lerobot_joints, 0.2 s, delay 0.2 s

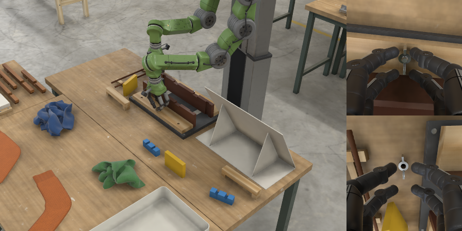R joints -7 -35 41 93 137 123 39, 343 -166 69, 0 0 -100, -27 96 0, 19, tips 19 -17 147, 18 17 147, -18 18 146, -18 -17 146. L joints -9 0 26 74 133 135 -110, 453 122 66, -13 -4 -99, 34 -94 -1, 13, tips 18 14 147, 18 -15 147, -18 -15 147, -18 15 147. Torso joints 821. Base. Camera 1128 1674 1273, -35 -72 -60, -90 43 1
{"right_j1.pos": -7.1, "right_j2.pos": -35.2, "right_j3.pos": 41.1, "right_j4.pos": 93.4, "right_j5.pos": 137.0, "right_j6.pos": 123.2, "right_j7.pos": 38.8, "right_grip.pos": 15, "right_thumb_x.pos": 18.5, "right_thumb_y.pos": -17.2, "right_thumb_z.pos": 146.8, "right_index_x.pos": 18.4, "right_index_y.pos": 17.4, "right_index_z.pos": 146.7, "right_middle_x.pos": -18.4, "right_middle_y.pos": 17.6, "right_middle_z.pos": 146.4, "right_ring_x.pos": -18.4, "right_ring_y.pos": -17.4, "right_ring_z.pos": 146.4, "left_j1.pos": -9.3, "left_j2.pos": -0.4, "left_j3.pos": 25.8, "left_j4.pos": 73.7, "left_j5.pos": 133.0, "left_j6.pos": 135.0, "left_j7.pos": -110.3, "left_grip.pos": 11, "left_thumb_x.pos": 18.4, "left_thumb_y.pos": 14.5, "left_thumb_z.pos": 146.8, "left_index_x.pos": 18.4, "left_index_y.pos": -15.0, "left_index_z.pos": 146.9, "left_middle_x.pos": -18.4, "left_middle_y.pos": -15.0, "left_middle_z.pos": 147.0, "left_ring_x.pos": -18.4, "left_ring_y.pos": 15.0, "left_ring_z.pos": 147.0, "t1.pos": 821.3, "forward.pos": 0.0, "left.pos": 0.0, "turn_left.pos": 0.0}

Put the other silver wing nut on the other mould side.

{"right_j1.pos": -7.1, "right_j2.pos": -35.2, "right_j3.pos": 41.1, "right_j4.pos": 93.5, "right_j5.pos": 137.0, "right_j6.pos": 123.2, "right_j7.pos": 38.8, "right_grip.pos": 15, "right_thumb_x.pos": 18.5, "right_thumb_y.pos": -17.4, "right_thumb_z.pos": 146.9, "right_index_x.pos": 18.4, "right_index_y.pos": 17.5, "right_index_z.pos": 146.9, "right_middle_x.pos": -18.4, "right_middle_y.pos": 17.9, "right_middle_z.pos": 146.5, "right_ring_x.pos": -18.4, "right_ring_y.pos": -17.8, "right_ring_z.pos": 146.5, "left_j1.pos": -9.3, "left_j2.pos": -0.1, "left_j3.pos": 25.1, "left_j4.pos": 73.5, "left_j5.pos": 133.9, "left_j6.pos": 133.7, "left_j7.pos": -109.5, "left_grip.pos": 11, "left_thumb_x.pos": 18.4, "left_thumb_y.pos": 14.6, "left_thumb_z.pos": 146.9, "left_index_x.pos": 18.4, "left_index_y.pos": -15.1, "left_index_z.pos": 146.9, "left_middle_x.pos": -18.4, "left_middle_y.pos": -15.1, "left_middle_z.pos": 146.9, "left_ring_x.pos": -18.4, "left_ring_y.pos": 15.2, "left_ring_z.pos": 147.0, "t1.pos": 821.3, "forward.pos": 0.0, "left.pos": 0.0, "turn_left.pos": 0.0}
